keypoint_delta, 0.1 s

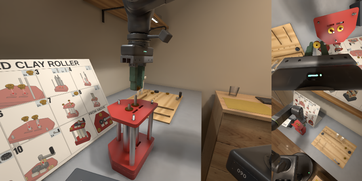R 8 96 392, 0 100 0, -59 0 -81, 25. Base. Camera 291, 1 28 96, 100 -4 0

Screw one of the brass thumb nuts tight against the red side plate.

R469487464482500482519500518 B500500500
